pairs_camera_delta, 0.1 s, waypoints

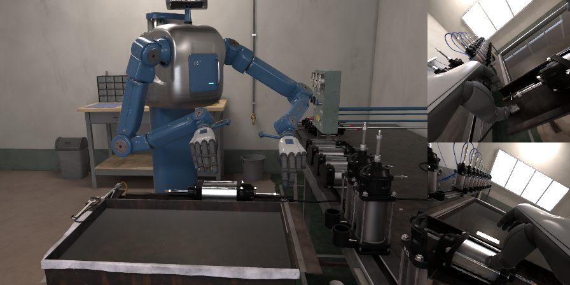R 1 109 1445, 19 97 -14, -12 -11 -99, 98, tips 22 7 177, 30 126 178, 6 126 178, -18 127 173, -39 129 154. L 305 161 1445, 1 100 -4, 4 4 100, 63, tips 21 -25 177, 34 -109 178, 9 -108 178, -14 -57 94, -30 -56 85. Camera 749, -2 -97 -24

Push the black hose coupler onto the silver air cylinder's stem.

R: position x=+0 y=+0 z=+0 grip=+1 thumb thumb_x=+0 thumb_y=+0 thumb_z=+0 middle middle_x=+0 middle_y=+0 middle_z=+0 ring ring_x=+0 ring_y=+0 ring_z=+0 little little_x=+0 little_y=+0 little_z=+0 | L: position x=+1 y=+0 z=+0 rotation rx=-0.2 ry=-0.7 rz=+0.4 grip=-1 thumb thumb_x=+0 thumb_y=+1 thumb_z=-1 index index_x=+0 index_y=+1 index_z=-1 ring ring_x=-1 ring_y=+0 ring_z=+0 little little_x=+0 little_y=+0 little_z=+0
